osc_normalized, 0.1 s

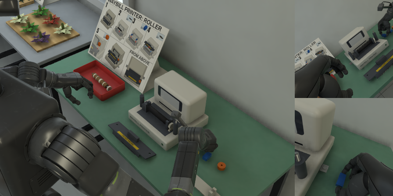R 518 -276 27, 10 29 -95, 94 -34 0, 20, tips 15 22 124, 15 71 126, 6 43 74, -10 40 66, -21 39 59. L 383 138 152, 25 -24 -94, -83 44 -34, 35, tips 15 -22 125, 23 -71 125, 6 -71 125, -10 -40 66, -22 -39 60. Base. Camera -303 -647 1052, 61 44 -66, 58 -81 -1

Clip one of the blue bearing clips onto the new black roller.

[0.000, 0.000, 0.000, 0.000, 0.000, 0.000, 0.70, -0.006, -0.023, 0.006, -0.006, 0.010, 0.013, -0.006, -0.001, 0.002, 0.000, 0.000, 0.013, 0.000, 0.000, 0.006, 0.000, 0.000, 0.000, 0.000, 0.000, 0.000, 0.28, 0.000, 0.000, 0.000, 0.000, 0.000, 0.000, 0.000, 0.000, 0.000, 0.000, 0.000, 0.000, 0.000, 0.000, 0.000, 0.000, 0.000, 0.000]
